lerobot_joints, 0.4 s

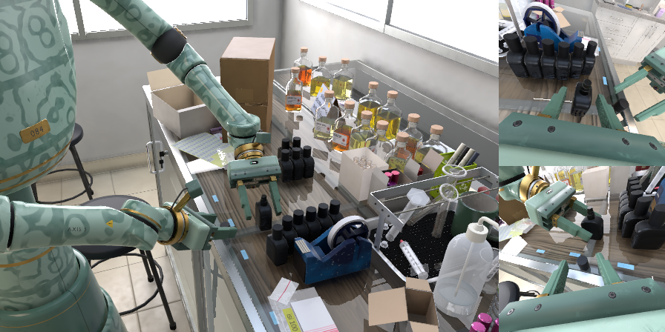R joints 35 3 -75 56 -92 16 -66, 424 148 28, 29 82 -50, 94 -35 -1, 52. L joints 23 41 -51 68 138 -31 92, 487 222 33, 53 -68 -50, -79 -62 0, 55. Torso joints 493. Camera 771 -468 590, -36 78 -51, 91 42 0
{"right_j1.pos": 34.6, "right_j2.pos": 2.5, "right_j3.pos": -74.7, "right_j4.pos": 55.6, "right_j5.pos": -91.7, "right_j6.pos": 16.2, "right_j7.pos": -66.4, "right_grip.pos": 47, "left_j1.pos": 23.4, "left_j2.pos": 40.6, "left_j3.pos": -51.3, "left_j4.pos": 67.9, "left_j5.pos": 137.8, "left_j6.pos": -31.4, "left_j7.pos": 91.9, "left_grip.pos": 50, "t1.pos": 492.6}

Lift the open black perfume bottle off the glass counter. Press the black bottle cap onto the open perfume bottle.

{"right_j1.pos": 33.7, "right_j2.pos": -1.0, "right_j3.pos": -71.7, "right_j4.pos": 50.2, "right_j5.pos": -87.6, "right_j6.pos": 17.8, "right_j7.pos": -75.2, "right_grip.pos": 47, "left_j1.pos": 24.2, "left_j2.pos": 38.5, "left_j3.pos": -51.6, "left_j4.pos": 65.6, "left_j5.pos": 137.3, "left_j6.pos": -31.4, "left_j7.pos": 91.4, "left_grip.pos": 50, "t1.pos": 492.7}
